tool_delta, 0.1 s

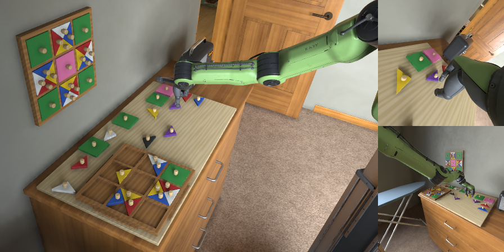R 40 726 1089, 2 100 5, 6 -5 100, 13, tips 15 27 124, 15 66 125, 7 44 74, -10 40 66. Base. Camera 802, 7 61 79, 99 -11 0

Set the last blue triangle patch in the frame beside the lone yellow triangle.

R499500500500500500501i500500500m500500500r500500500 B517499444
